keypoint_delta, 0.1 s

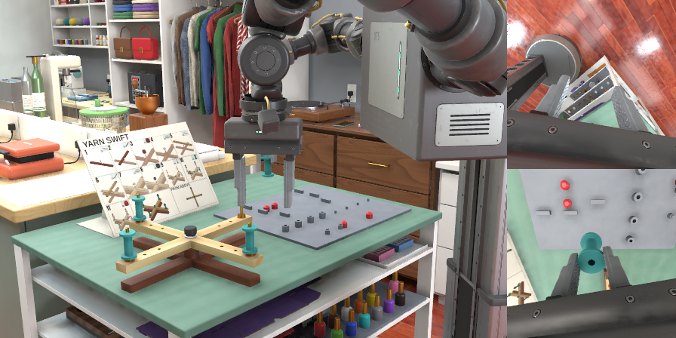R 36 398 1753, 0 100 0, 84 0 -54, 33. L 13 264 885, 0 100 0, -99 0 16, 60. Base. Camera 600, 0 24 97, 100 1 0

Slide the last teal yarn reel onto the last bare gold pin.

R474497447528499483473500518 L500500499500500501500500501 B500500500
